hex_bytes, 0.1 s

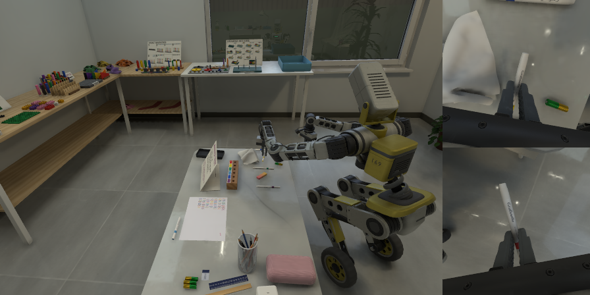R 555 866 1525, 0 100 0, -44 0 90, 10. L 257 871 1460, 0 100 1, 96 0 -26, 10. Base. Camera 919, -2 49 87, 100 4 0

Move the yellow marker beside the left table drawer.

800800800800800800FFF78D8037A78027F683AFFF800800800
